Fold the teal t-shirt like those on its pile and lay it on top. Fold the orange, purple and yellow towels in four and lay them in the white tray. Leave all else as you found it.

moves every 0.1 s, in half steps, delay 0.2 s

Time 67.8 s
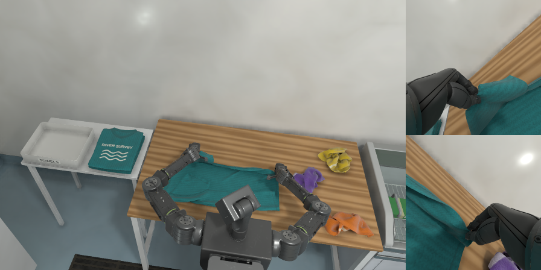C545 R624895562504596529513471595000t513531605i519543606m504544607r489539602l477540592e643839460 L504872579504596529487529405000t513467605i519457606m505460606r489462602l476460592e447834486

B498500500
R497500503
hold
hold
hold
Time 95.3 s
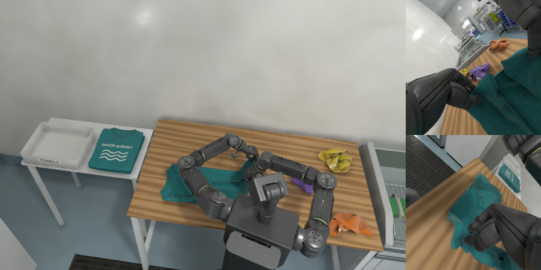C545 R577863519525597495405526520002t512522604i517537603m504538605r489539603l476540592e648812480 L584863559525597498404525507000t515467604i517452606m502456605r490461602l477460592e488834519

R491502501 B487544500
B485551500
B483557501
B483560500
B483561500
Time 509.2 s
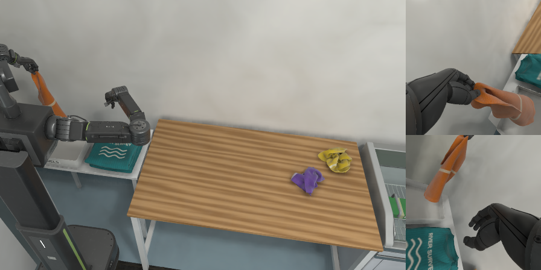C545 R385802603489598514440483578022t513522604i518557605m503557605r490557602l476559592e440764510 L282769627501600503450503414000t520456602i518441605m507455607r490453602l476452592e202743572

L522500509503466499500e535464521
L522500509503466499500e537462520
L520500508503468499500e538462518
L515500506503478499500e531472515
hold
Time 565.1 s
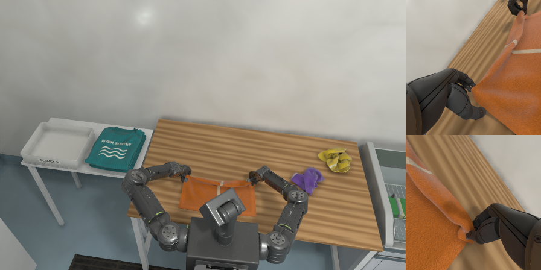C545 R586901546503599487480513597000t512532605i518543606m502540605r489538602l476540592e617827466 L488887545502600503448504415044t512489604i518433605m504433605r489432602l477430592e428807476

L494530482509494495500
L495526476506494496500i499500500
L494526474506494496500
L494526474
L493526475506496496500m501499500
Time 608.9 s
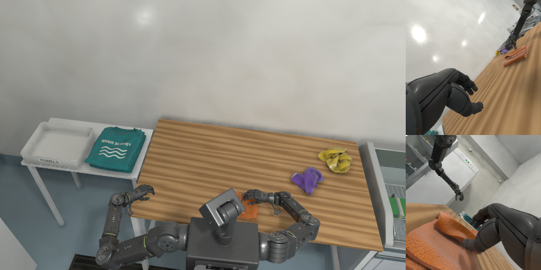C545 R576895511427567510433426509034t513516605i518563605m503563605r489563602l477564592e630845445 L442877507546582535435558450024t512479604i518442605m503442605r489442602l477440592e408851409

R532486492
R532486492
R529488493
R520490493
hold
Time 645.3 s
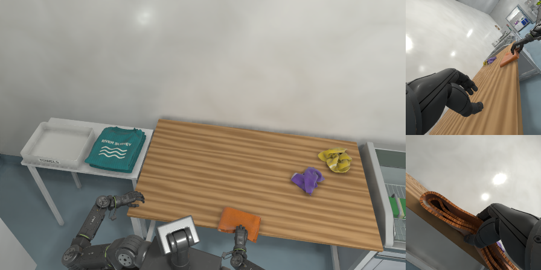C545 R560905473511562578508421561010t513526605i518549607m503548607r489544604l477541592e596858375 L430878495553582524426558466024t512479604i518442605m503442605r489442602l477440592e374851406

hold
Ri500480491
hold
Rm502487494
hold
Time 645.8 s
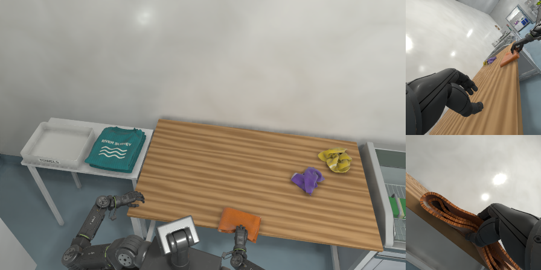C545 R560905473511562578508421561006t512529605i517549606m502548607r488544604l477542592e596858375 L430878495553582524426558466024t512479604i518442605m503442605r489442602l477440592e374851406

R496500498
R497492501
R497484503
R498478504
R498476504r502493497
R498474504e512484507
R498472504
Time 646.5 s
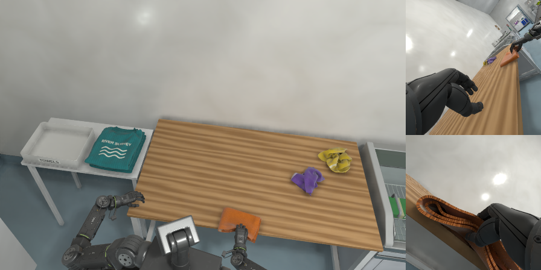C545 R560902474511562578508422562005t513530604i517549606m502547607r489544603l477541592e597858375 L430878495553582524426558466024t512479604i518442605m503442605r489442602l477440592e374851406

R498472506
R497470507502498501500
R497466512
R496462516502496501500
R494458519500494500500
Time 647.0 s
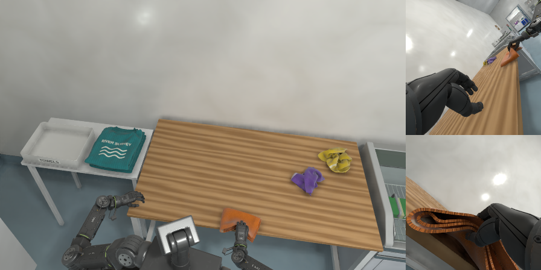C545 R561896475511562578508421561005t513530604i517550606m502547607r489543603l477541592e599855376 L430878495553582524426558466024t512479604i518442605m503442605r489442602l477440592e374851406

R494458519500494500500
R493456521500494500500
R494458519500494500500
R494456519500494500500
R494456519502494501500e513474516
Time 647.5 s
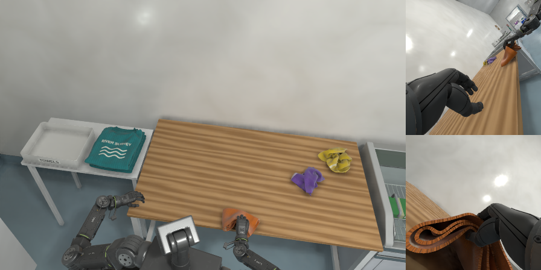C545 R560888480508562578506422562005t513530604i517550606m502547607r489543603l477541592e601852377 L430878495553582524426558466024t512479604i518442605m503442605r489442602l477440592e374851405

R494456519502494501500
R488456523500490500500i499479491
R478454528500480500500
R469450533498472499500
R464450535498466499500t503532483l500499499
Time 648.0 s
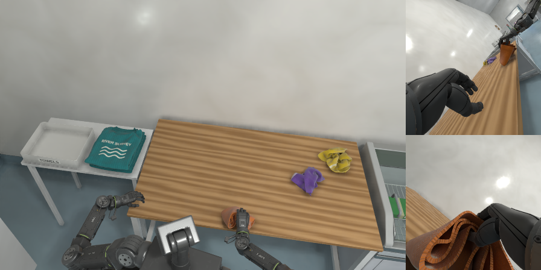C545 R559879484503562578503422562005t514530604i518549606m502547607r489543603l477541592e603848380 L430878495553582524426558466024t512479604i518442605m503442605r489442602l477440592e374851405

R460448538498464499500r501494497
R460448538498464499500
R459446537500464500500
R460448538500464500500
R460446538498464499500
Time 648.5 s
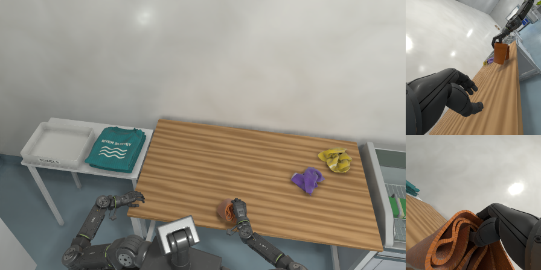C545 R551869492485563576488422562005t515530604i520549606m502546607r489542603l477541591e604842385 L430878495553582524426558466024t512479604i518442605m503442605r489442602l477440592e374851405

R460446538498464499500
R458444539498464499500
R458446539500464500500
R463452532500470500500
R474470520500480500500t501533483
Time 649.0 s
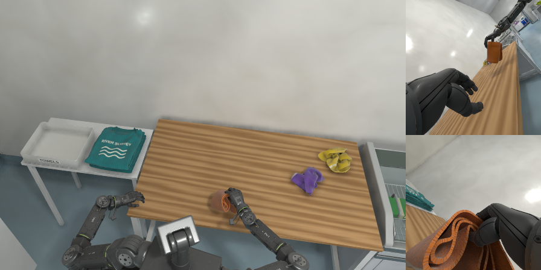C545 R543859500467564569473423558005t516530604i520549606m502546606r490541603l477540591e603837393 L430878495553582524426558466024t512479604i518442605m503442605r489442602l477440592e374851405

hold
R491492501
Rm502488494
hold
hold
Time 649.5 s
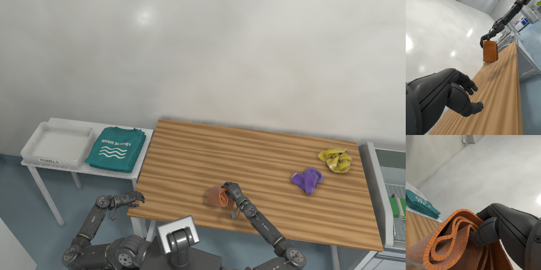C545 R540854504459564565466423554004t516530604i520549606m503546606r490541602l477540591e601836398 L430878495553582524426558466024t512479604i518442605m503442605r489442602l477440592e374851405

hold
hold
hold
hold
hold
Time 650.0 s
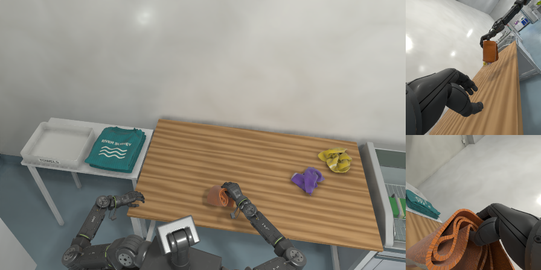C545 R540854504459564565466423554004t518530604i520549606m507546607r490541602l477540591e601836398 L430878495553582524426558466024t512479604i518442605m503442605r489442602l477440592e374851405

hold
hold
hold
hold
R471492492496492494500
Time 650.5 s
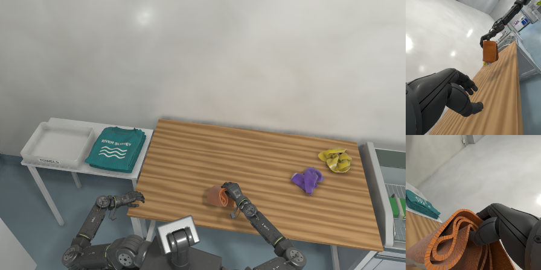C545 R540854504459564565466423554004t518530604i520549606m507546607r490541602l477540591e601836398 L430878495553582524426558466024t512479604i518442605m503442605r489442602l477440592e374851405

R447488487492486488500
R430482482488480482500
R426482480486478481500
R427482478486478481500
R425482477486478481500
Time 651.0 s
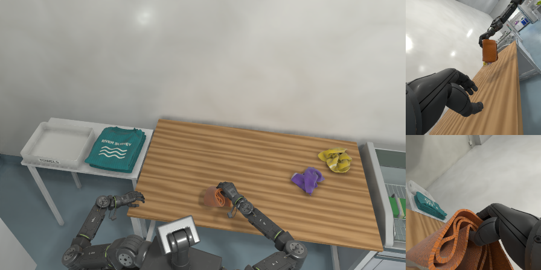C545 R532852502458569559458428555004t518530604i520549606m507546607r490540602l477540591e602828402 L430878495553582524426558466024t512479604i518442605m503442605r489442602l477440592e374851405

R426482480486478481500
R424482479486478481500
R424482479487478479500
R424482479487478479500
R424482479486478481500
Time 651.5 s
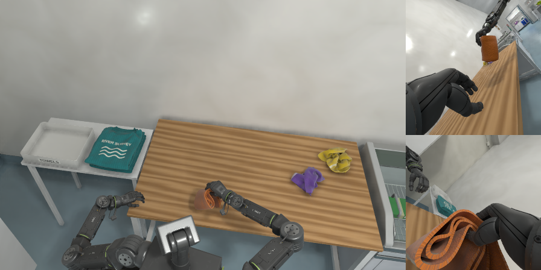C545 R518849498460579546441439553004t518530605i520548606m507545607r490540602l477540591e597808412 L430878495553582524426558466024t512479604i518442605m503442605r489442602l477440592e374851405

R424482479486478481500
R424482479486478481500
R424482479488478482500
R422482478488478482500e444466531
R422482478488476482500
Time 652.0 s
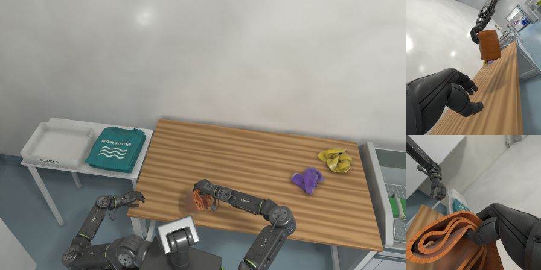C545 R503846494464588532426453548004t519529605i520548606m506545606r490539601l477540591e586791421 L430878495553582524426558466024t512479604i518442605m503442605r489442602l477440592e374851405

R422484478486476481500
R422484478486478481500
R422484478486478481500
R422484478488478482500
R422484478488478482500
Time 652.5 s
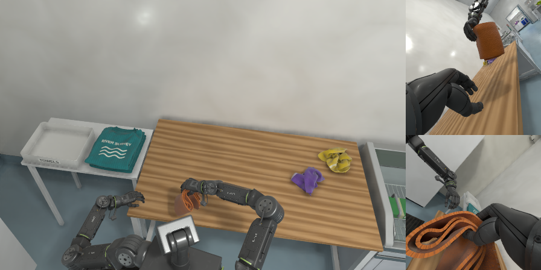C545 R488843489472594519414467538004t519529605i520548606m506544606r490539601l477540591e572782426 L430878495553582524426558466024t512479604i518442605m503442605r489442602l477440592e374851405

R422484478488478482500
R422484478488478482500
R426484480488478482500
R446490484e456514516
Rt498535482
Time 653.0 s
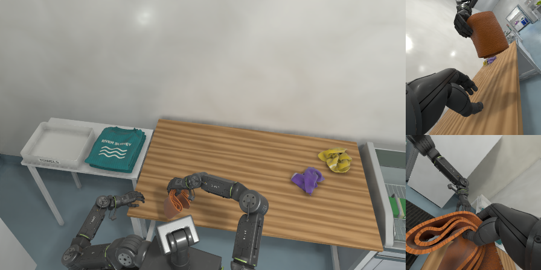C545 R473839485482598506405481526004t520529605i520547606m506544606r490538601l477540591e556778431 L430878495553582524426558466024t512479604i518442605m503442605r489442602l477440592e374851405

R487498495499496497500
hold
hold
hold
hold
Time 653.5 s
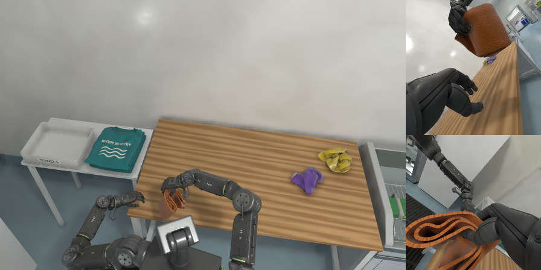C545 R469838484486599503403486521004t520529605i520547606m506544606r490538601l477540591e550778432 L430878495552582524426558466024t512479604i518442605m503442605r489442602l477440592e374851405

hold
R497502497
hold
hold
hold
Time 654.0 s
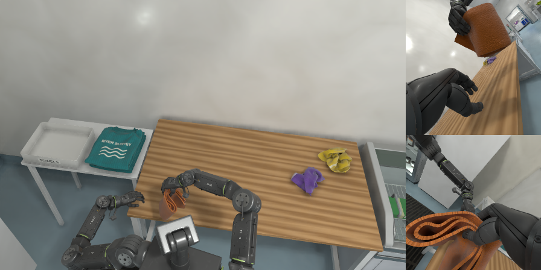C545 R468838484486599503403486521004t520529605i520547606m506544606r490538601l477540591e550778432 L430878495553582524426558466024t512479604i518442605m503442605r489442602l477440592e374851405

hold
hold
R509502495498500490500e508506501
R522502494495500481500e506502500
R532502492494500474500e507500499
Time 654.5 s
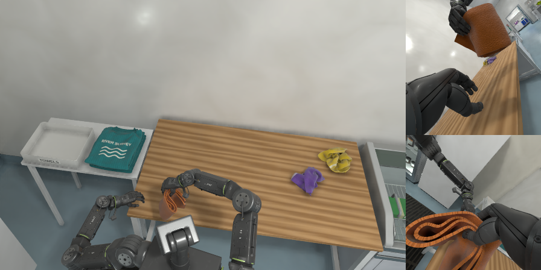C545 R468838484486599503403486521004t520529605i520547606m506544606r490538601l477540591e550778432 L430878495553582524426558466024t512479604i518442605m503442605r489442602l477440592e374851405

R534504490493502471500e507500499
R535504489493502471500e506504500
R535504489493502469500e506506500
R537504489493500469500e506508502
R536504491493500469500e505510504
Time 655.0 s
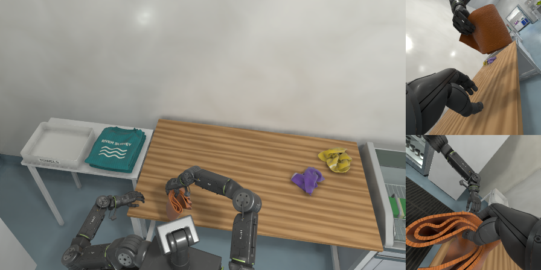C545 R476839482503600498403504522004t520528605i520547606m506544606r490538601l477540591e550776431 L430878495553582524426558466024t512479604i518442605m503442605r489442602l477440592e374851405

R536504491493500471500e507512505
R535506489493500471500e506516507
R535506489493500469500e506518507
R535506489493500469500e507518505
R535506489493500469500e503520508
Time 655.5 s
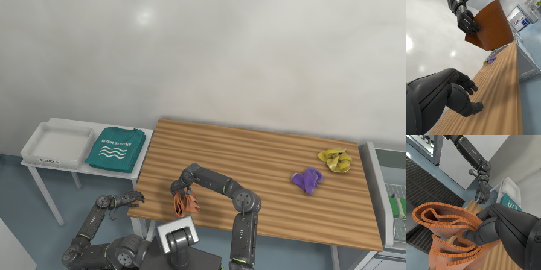C545 R485840480524597494405524521004t520528605i520547606m506544606r490538601l477540591e550776432 L430878495553582524426558466024t512479604i518442605m503442605r489442602l477440592e374851405

R535506489493502469500e503520508
R534504490493502471500e503522508
R536506491493502471500e502524510
R537506489493500471500e504526510
R532506490493500471500e505528509
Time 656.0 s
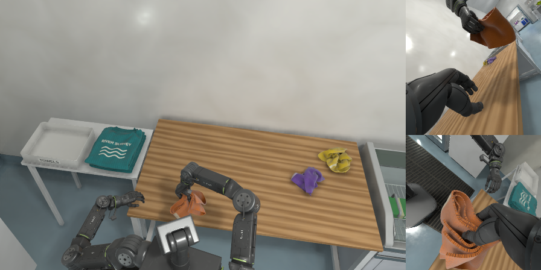C545 R493840478543590489413544521004t520528605i519547606m506543605r490538601l477540591e550779433 L430878495553582524426558466024t512479604i518442605m503442605r489442602l477440592e374851405

R523504492496500479500
hold
hold
hold
hold
